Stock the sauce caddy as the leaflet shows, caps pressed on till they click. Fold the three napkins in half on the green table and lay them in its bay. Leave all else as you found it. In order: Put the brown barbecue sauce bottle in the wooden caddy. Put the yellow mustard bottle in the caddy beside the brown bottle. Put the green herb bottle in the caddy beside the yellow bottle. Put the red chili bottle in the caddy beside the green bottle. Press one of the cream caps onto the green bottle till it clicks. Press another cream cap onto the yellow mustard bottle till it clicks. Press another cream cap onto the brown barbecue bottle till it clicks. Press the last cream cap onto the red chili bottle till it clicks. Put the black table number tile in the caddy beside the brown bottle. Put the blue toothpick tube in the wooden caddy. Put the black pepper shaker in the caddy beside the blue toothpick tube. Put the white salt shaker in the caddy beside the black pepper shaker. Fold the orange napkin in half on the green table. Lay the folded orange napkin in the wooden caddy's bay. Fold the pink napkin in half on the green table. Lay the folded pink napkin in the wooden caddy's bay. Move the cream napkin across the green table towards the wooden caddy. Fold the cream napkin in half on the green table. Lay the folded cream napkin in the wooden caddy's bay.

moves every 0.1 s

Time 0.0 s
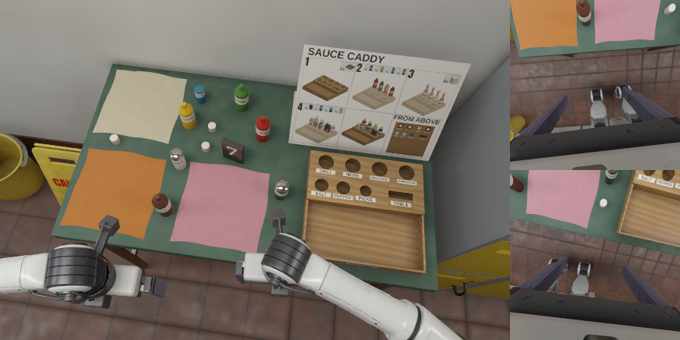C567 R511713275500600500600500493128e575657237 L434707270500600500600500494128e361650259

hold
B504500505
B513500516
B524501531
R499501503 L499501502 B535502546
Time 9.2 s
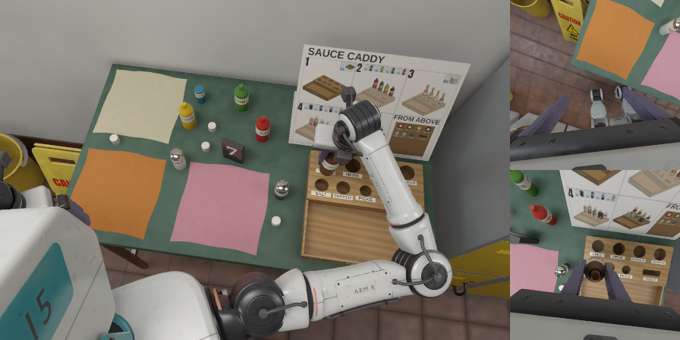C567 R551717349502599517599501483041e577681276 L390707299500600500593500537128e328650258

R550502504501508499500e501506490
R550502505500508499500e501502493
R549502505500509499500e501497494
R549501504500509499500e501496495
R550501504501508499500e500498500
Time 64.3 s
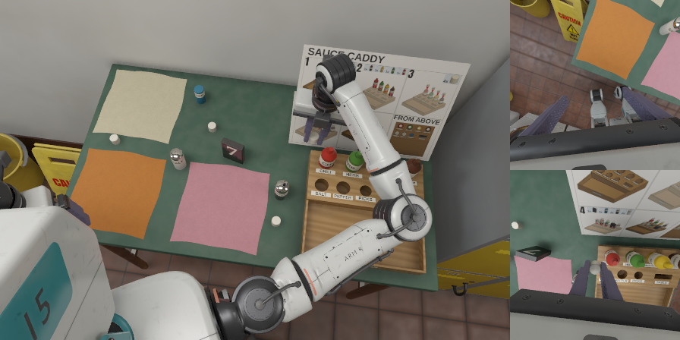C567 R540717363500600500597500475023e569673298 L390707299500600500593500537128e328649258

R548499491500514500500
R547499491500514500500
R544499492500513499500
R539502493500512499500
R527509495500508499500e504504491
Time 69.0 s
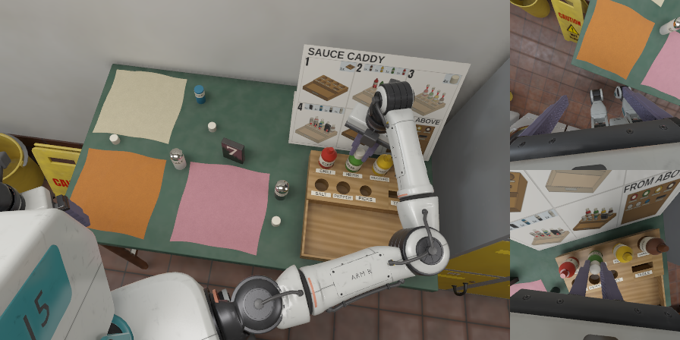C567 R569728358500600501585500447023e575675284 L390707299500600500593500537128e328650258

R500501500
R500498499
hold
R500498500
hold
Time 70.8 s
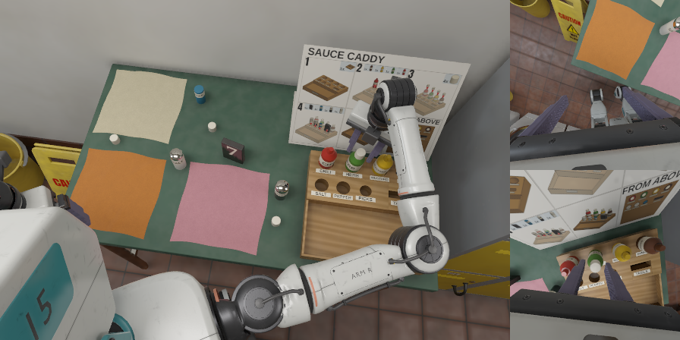C567 R569725358500600500585500447045e575675285 L390707299500600500593500537128e328650258

R496476501500499500500
R483479506500496500500
R470486511500493500500
R460494515500490500500
R455500516500489500500
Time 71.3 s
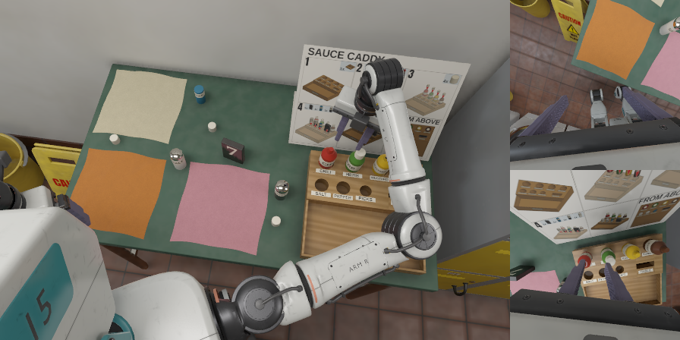C567 R557716362500600500590500456045e572674293 L390707299500600500593500537128e328650258

R452503517500489500500e487495524
R452503517500489500500e485494525
R453502517500489501500e483493526
R453502517500489501500
R453502517500489500500
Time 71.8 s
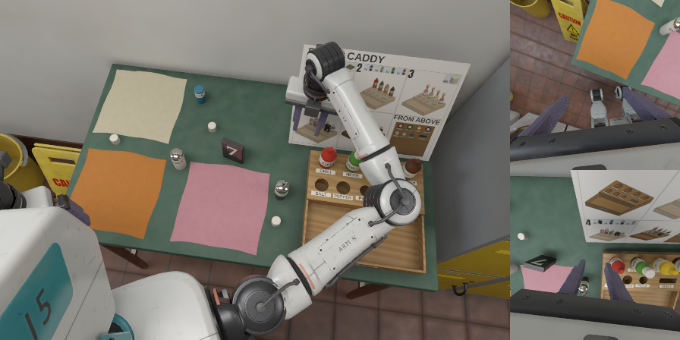C567 R531717372500600500597500476045e563671307 L390707299500600500593500537128e328650258

R452503516500489500500
R452502517501489501500
R453502517501488501500
R453502517500488500500
R453502517500489500500
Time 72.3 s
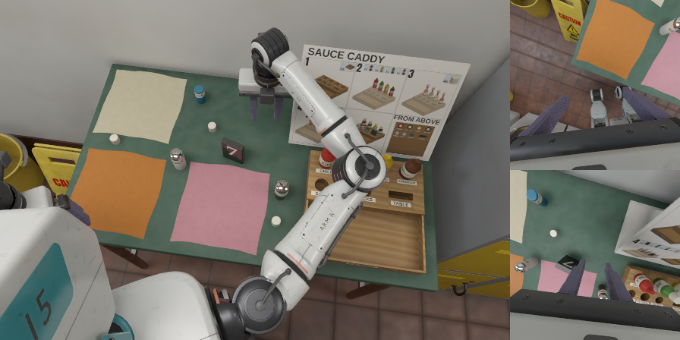C567 R504718381500600500600500498045e547669323 L390707299500600500593500537128e328650258

R453502517501489501500
R453502517501489501500e464493520
R453504517501489500500e461495519
R455506516501489500500e460499517
R461515514501491500500
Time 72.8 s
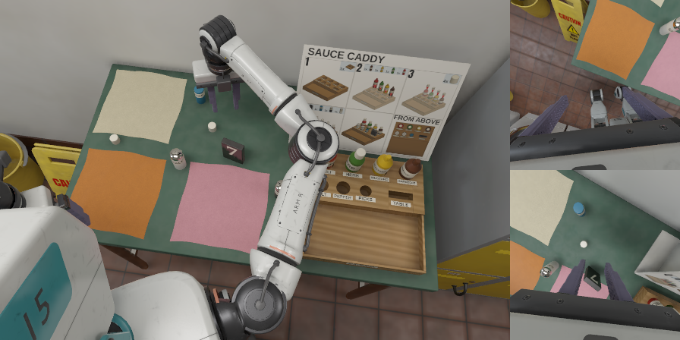C567 R478720390500600500598500520045e526667334 L390707299500600500593500537128e328649258

R469524511501493500500
R480529508501495500500
R490532504
R496533502500499501500
R499533501
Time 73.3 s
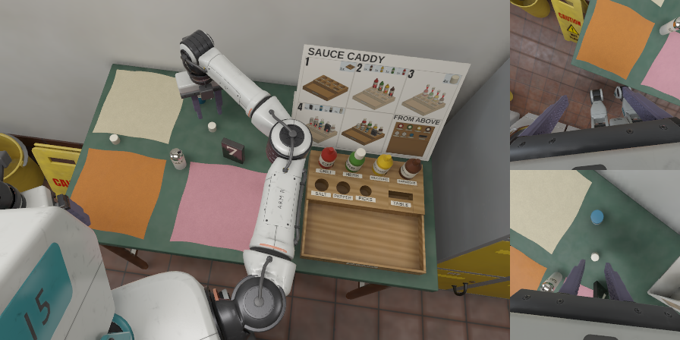C567 R467736393500600500596500528045e516673337 L390707299500600500593500537128e328649258

R500532500
R500531500
R500529500
R500525500
R500518500
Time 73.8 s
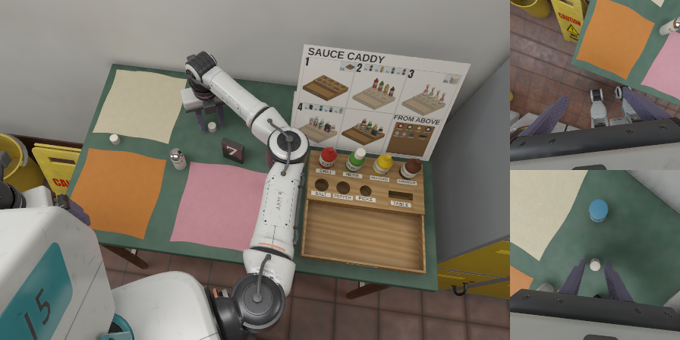C567 R467753393500600500596500528045e516681337 L390707299500600500593500537128e328649258

R500512500
R500506500
hold
hold
R500500500500500500493
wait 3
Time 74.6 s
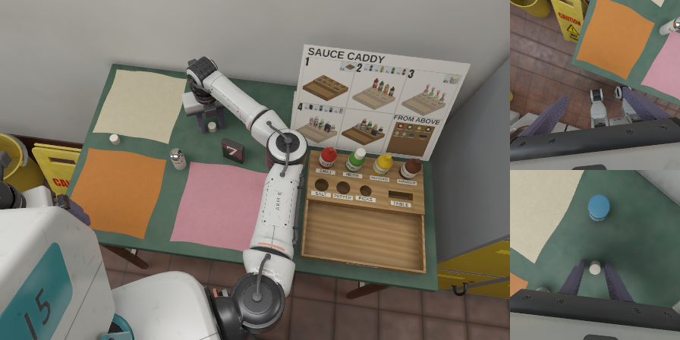C567 R467756394500600500596500528045e516682337 L390707299500600500593500537128e328649258

hold
R500500500500500500493
hold
R500500500500500500493
hold
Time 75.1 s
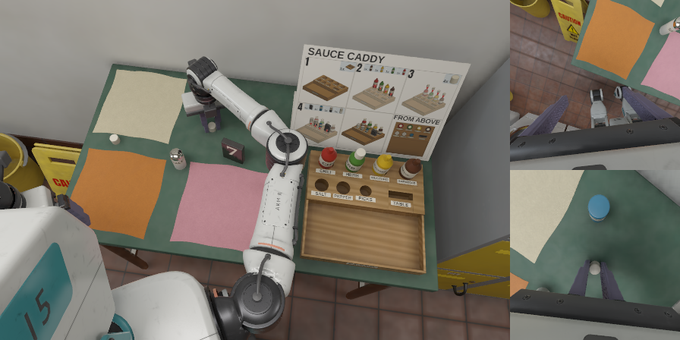C567 R467756394500600500596500528025e516682337 L390707299500600500593500537128e328649258

R500500500500500500493
hold
hold
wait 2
R500494500
R500487500
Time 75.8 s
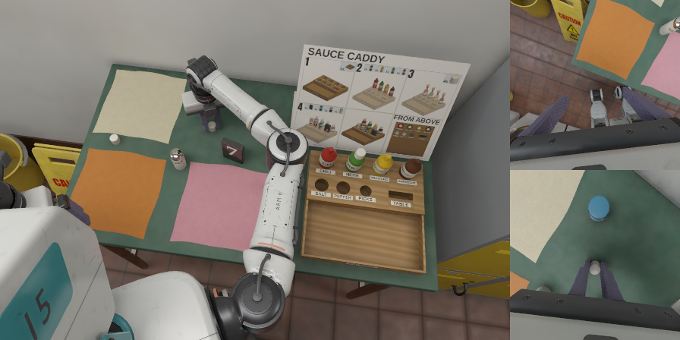C567 R467754394500600500596500528024e516682337 L390707299500600500593500537128e328649258

R500479500
R500472500
R500465500
R500460500
R502458499
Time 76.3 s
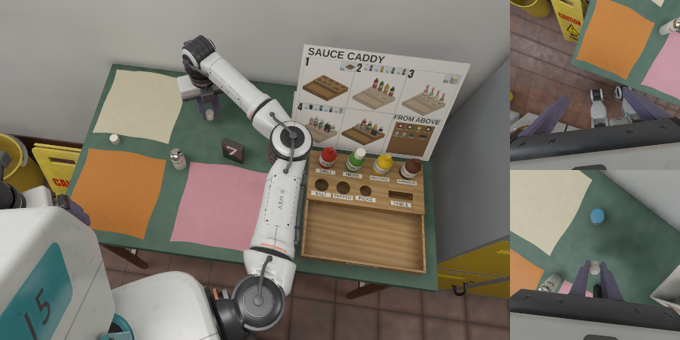C567 R467736394500600500596500528024e517675337 L390707299500600500593500537128e328649258

R505458498500501500500
R514461496500504500500
R524466492500506500500
R535478489499508500500
R542489486499510500500
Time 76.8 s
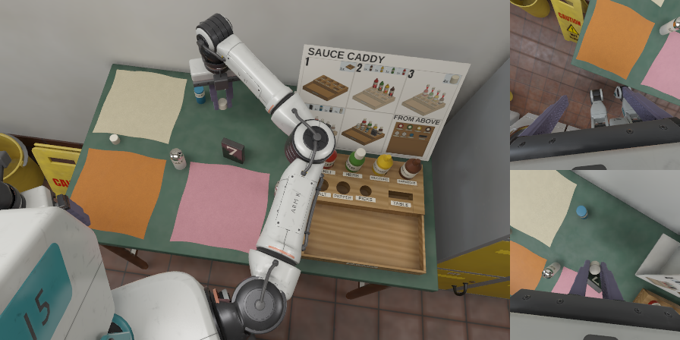C567 R481719389500600501599500517024e526667334 L390707299500600500593500537128e328649258

R545495485499511500500
R546498485499511500500
R546499485499511500500
R546499485500511499500
R547499485500511499500
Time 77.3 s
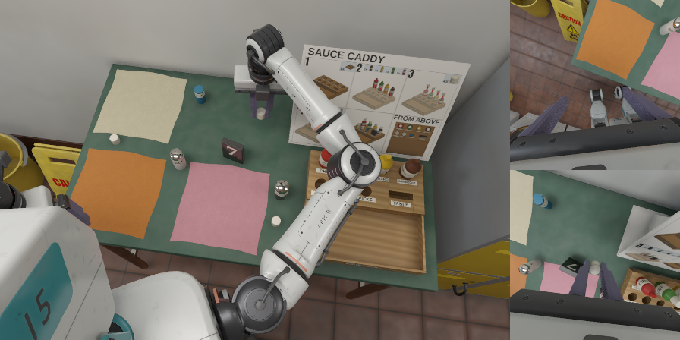C567 R506717381500600501600500496024e547669323 L390707299500600500593500537128e328649258

R547499485499511500500
R546498485499511500500
R546498485499511500500
R547499485500511500500
R547499485500512499500
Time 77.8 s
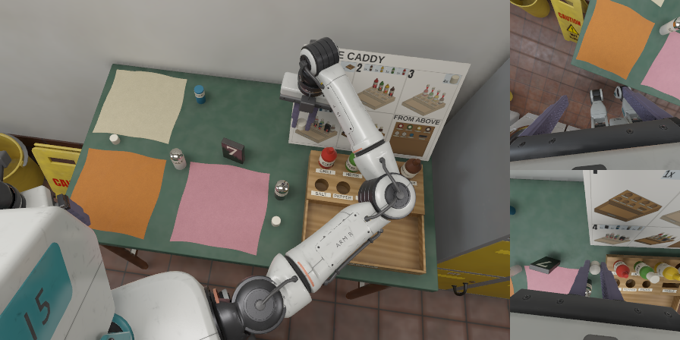C567 R533717373499600501597501474024e562671309 L390707299500600500593500537128e328649258

R546499485500512499500
R546498486500511500500
R546498485499511500500
R546499485499511499500
R547499486500511499500
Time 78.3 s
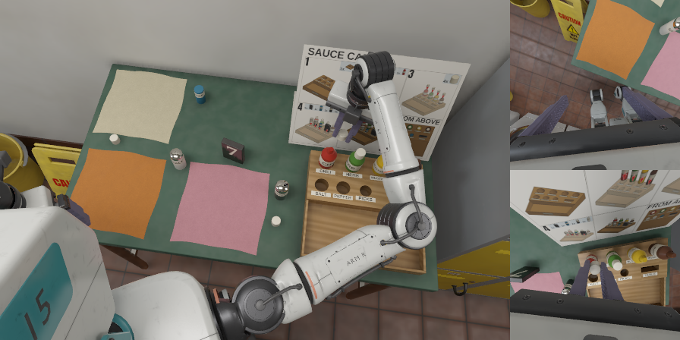C567 R559716365500600500588500453024e570673296 L390707299500600500593500537128e328649258

R547499485500511500500
R546499485500511500500
R545499485500511499500
R542500487500510499500
R536503489500509499500e503504493
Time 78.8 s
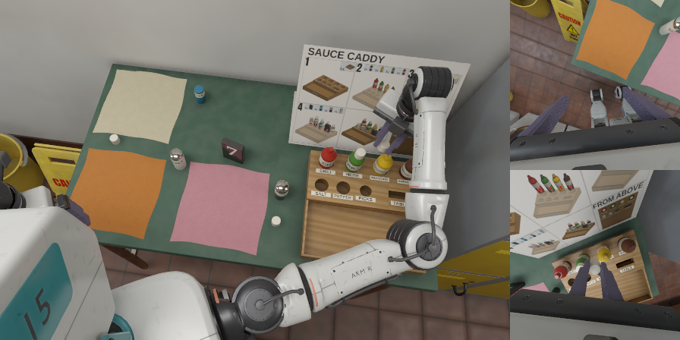C567 R583716357499600500577501436024e574674287 L390707299500600500593500537128e328649258

R524511492500506499500e503505494
R512517496500503499500e502504493 Le500501501
R505516499
R501512500
hold
